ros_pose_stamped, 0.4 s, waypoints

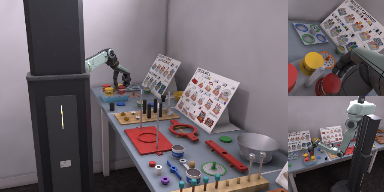R 443 -417 108, 0 0 -100, 40 -92 0, 52, tips 19 20 148, 31 91 150, 8 91 150, -13 49 72. Base. Camera -1373 18 600, 91 -30 -29, -31 -95 2
pose: {position: {x: 0.4434, y: -0.4167, z: 0.1084}, orientation: {x: -0.979, y: -0.203, z: 0.000, w: 0.000}}
gripper: {position: 0.0518}
thumb: {thumb_x: 0.0194, thumb_y: 0.0198, thumb_z: 0.1484}
index: {index_x: 0.0311, index_y: 0.0906, index_z: 0.1501}
middle: {middle_x: 0.0084, middle_y: 0.0909, middle_z: 0.1497}
ring: {ring_x: -0.0134, ring_y: 0.0495, ring_z: 0.0719}
base: {forward: 0.0000, left: 0.0000, turn_left: 0.000}

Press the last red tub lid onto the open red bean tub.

pose: {position: {x: 0.4430, y: -0.4165, z: 0.1014}, orientation: {x: -0.979, y: -0.203, z: 0.000, w: 0.000}}
gripper: {position: 0.0368}
thumb: {thumb_x: 0.0194, thumb_y: 0.0288, thumb_z: 0.1473}
index: {index_x: 0.0302, index_y: 0.0846, index_z: 0.1491}
middle: {middle_x: 0.0084, middle_y: 0.0884, middle_z: 0.1488}
ring: {ring_x: -0.0134, ring_y: 0.0495, ring_z: 0.0718}
base: {forward: -0.0001, left: 0.0000, turn_left: 0.000}
